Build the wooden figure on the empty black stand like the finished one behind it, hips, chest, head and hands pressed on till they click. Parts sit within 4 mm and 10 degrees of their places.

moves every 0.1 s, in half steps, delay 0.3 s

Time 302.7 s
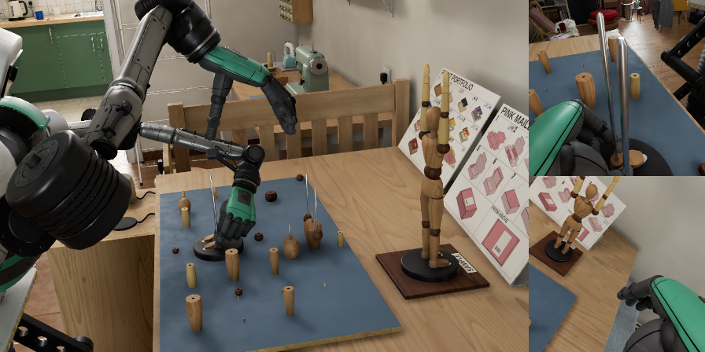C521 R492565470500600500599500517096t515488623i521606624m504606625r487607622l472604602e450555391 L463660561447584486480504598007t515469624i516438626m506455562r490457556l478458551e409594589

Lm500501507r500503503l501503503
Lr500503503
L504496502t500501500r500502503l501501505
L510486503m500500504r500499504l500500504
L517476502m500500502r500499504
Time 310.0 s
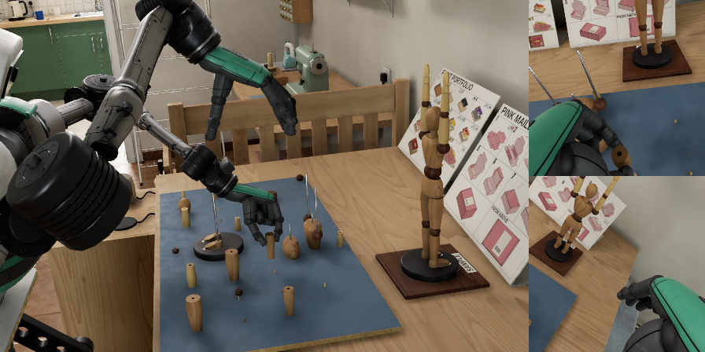C521 R492565470499600500599501517096t515488623i521606624m504606625r487607622l472604602e450555391 L493643538519592465413500451007t515468624i516438625m507455563r490459557l478459552e397577596

L449422562
L449424563
L449426563
L448428565500502500500
L446430569
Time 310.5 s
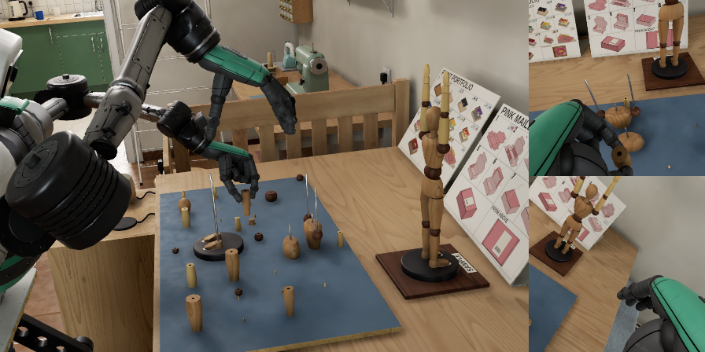C521 R492565470500600500599501517096t515488623i521606624m504606625r487607622l472604602e450555391 L480623552520592465413500451007t515468624i516438625m507455563r490457556l478458551e375578601

L446440564
L446454555
L453474543
L465490527499498502500
L479498514
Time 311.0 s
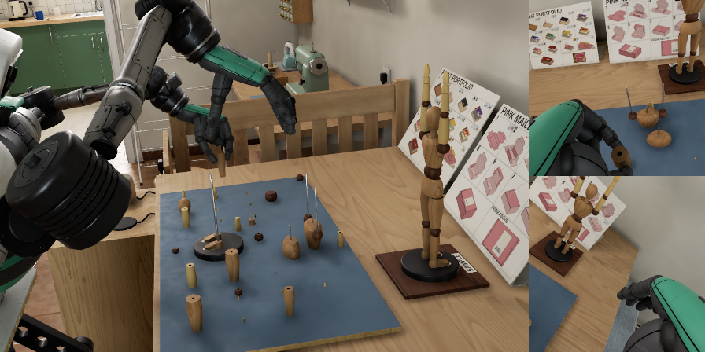C521 R491565470500600500599501517096t515488623i521606624m504606625r487607622l472604602e450555391 L467607568520591465412500452007t515468624i516438625m507455563r490457556l478458551e357585600

hold
hold
hold
L501508498503500499500e498506499
L499516497e496512498
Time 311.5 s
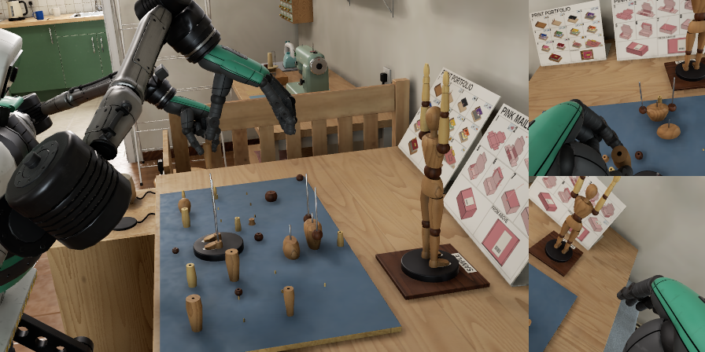C521 R492565470500600500599500517096t515488623i521606624m504606625r487607622l472604602e450555391 L462606572519591464413499451007t515468624i516438625m507455563r490457556l478458551e352587599

L499518497503500499500
L500516500
L500518500
L500524500
L500538500
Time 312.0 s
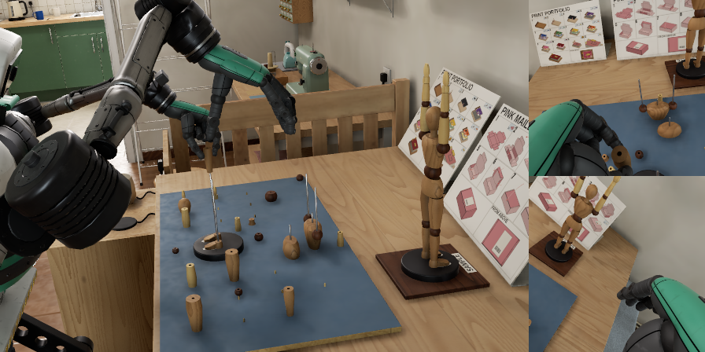C521 R491565470500600500599500517096t515488623i521606624m504606625r487607622l472604602e450555391 L462609571520592466413501451007t515468624i516438625m507455563r490457556l478458551e351589599

L500554500
L500576500
L500592500
L498600499
L498598499e495508497
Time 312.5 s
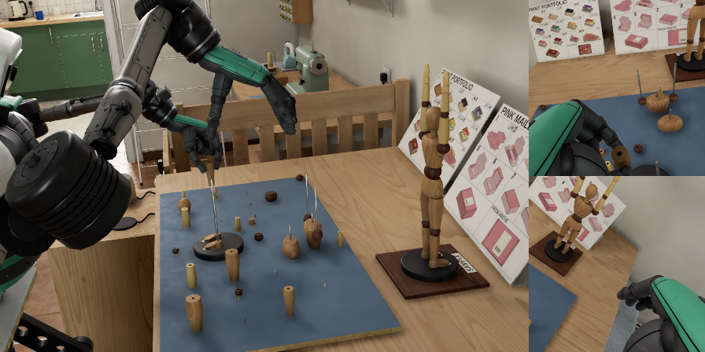C521 R492565470500600500599500517096t515488623i521606624m504606625r487607622l472604602e450555391 L462621571520592466413501451007t515468624i516438625m507455563r490457556l478458551e349590598

L498588499
L500572500
L499552502
L500532500t502492498i501507498
L498514499t500497499i500503499
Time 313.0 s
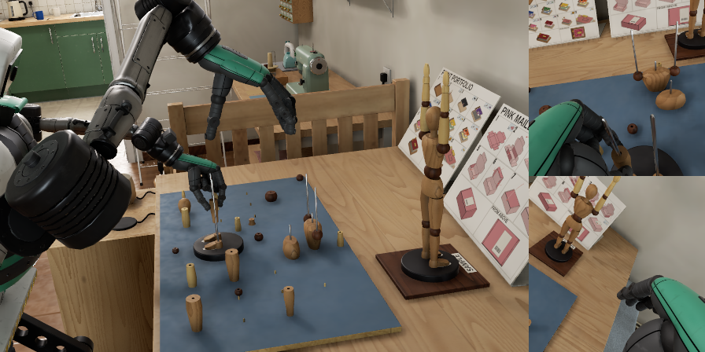C521 R492565470500600500599500517096t515488623i521606624m504606625r487607622l472604602e450555391 L462644571520592466413500451007t515468624i516438625m507455563r490457556l478458551e348590598

Lt500501500i500499500
Lt499501500i500499500
Lt499502500i500498500
Lt500503500i500498500
Lt500503500i500497500
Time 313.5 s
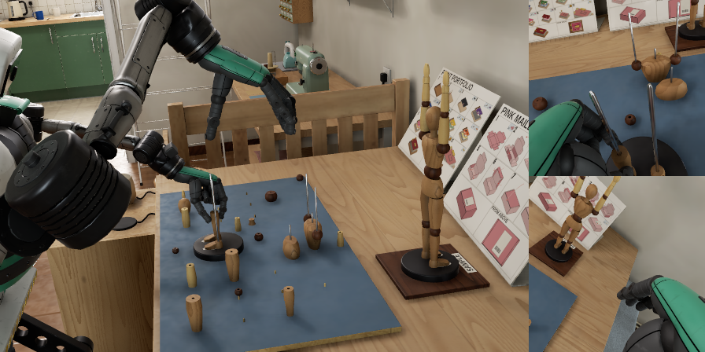C521 R492565470500600500599500517096t515488623i521606624m504606625r487607622l472604602e450555391 L462648571520592466413501451009t516470624i516436625m507455563r490457556l478458551e349590598

Lt500503500i500498500m500501502r500501502l500501501
Lt500503500i500498500m500501506r500502504l500502504
Lm500501508r500501503l501503504
Li500498500m500501507r500501506l501501505
Lm500500506
Lm500500502r500500504l500500503
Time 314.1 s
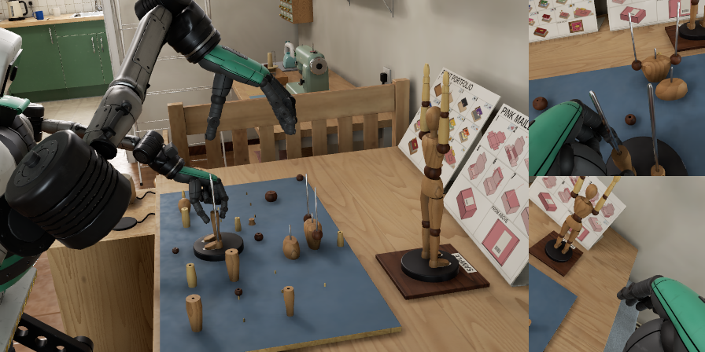C521 R492565470500600500599500517096t515488623i521606624m504606625r487607622l472604602e450555391 L462648571520592466413501451015t515474624i516432625m507456566r490459558l478460553e349590598

L500500500m500500502r500500502l501501502
Lm500500501r500500502l500500502
Ll501500502
hold
L499498502r500501501
L494496511
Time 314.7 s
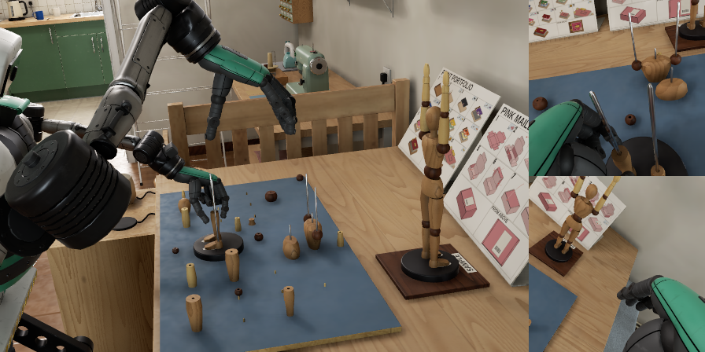C521 R492565470500600500599500517096t515488623i521606624m504606625r487607622l472604602e450555391 L462648571520592466413501451016t515475624i516431625m507457574r490459565l479461559e349590598

L489492521
L481490531499500502500
L480486537t500505500i500496500
L489480546t500506500i500495500
L501476550
L512480542
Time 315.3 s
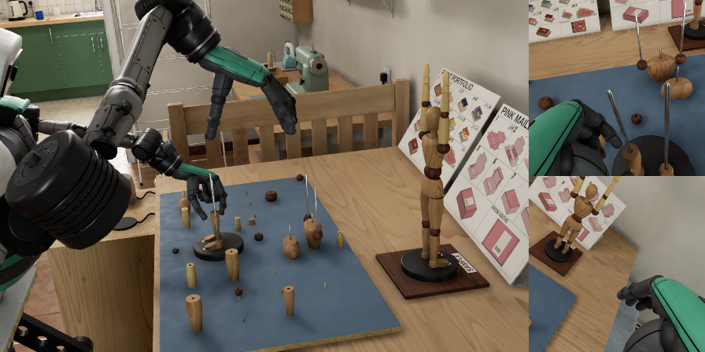C521 R492565470500600500599500517096t515488623i521606624m504606625r487607622l472604602e450555391 L459647576519592465413500451016t515475624i516431625m507457574r490460566l479461560e344591597

L515486528
L510492515i499500500
hold
hold
hold
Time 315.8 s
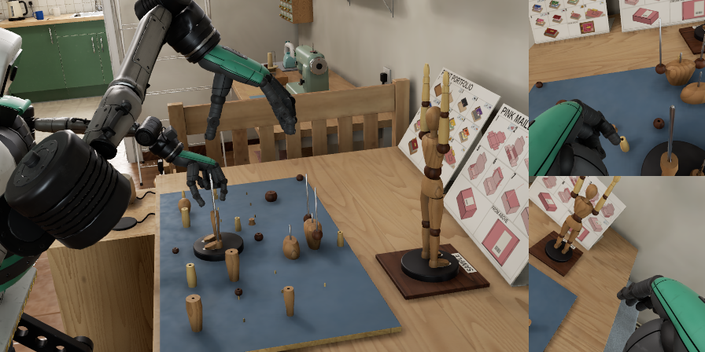C521 R492565470500600500599500517096t515488623i521606624m504606625r487607622l472604602e450555391 L461642586519592465413500451024t515481624i516426625m507457574r490460566l479461560e345590597

hold
hold
L500502500
hold
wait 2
B500502500
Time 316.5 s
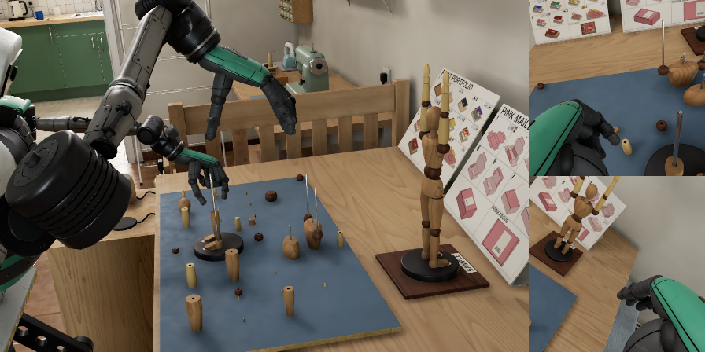C521 R492565470500600500599500517096t515488623i521606624m504606625r487607622l472604602e450555391 L461642586519592465413500451024t515481624i515426625m507457574r490460566l479461560e345590597

B500507500
B500516500
B500525500
B500534500
B500541501
B500548501
B500552500
